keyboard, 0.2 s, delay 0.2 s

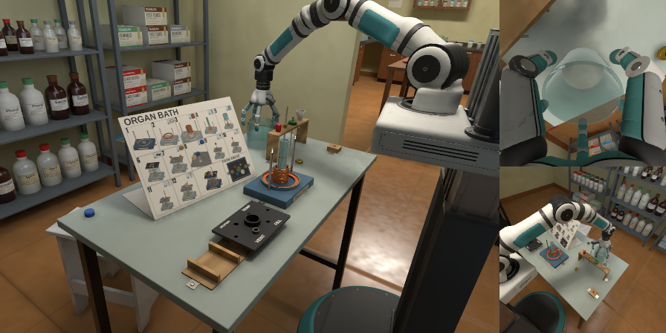R 69 448 1392, 0 100 0, -85 0 53, 130, tips 0 -72 147, 70 -23 147, 43 60 147, -44 60 147, -70 -23 147. Base. Camera 552, 2 43 90, 100 -5 0

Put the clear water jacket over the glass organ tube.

> x14 thumb 0 -4 0 middle -1 -1 0 ring 1 -1 0 little 1 0 0
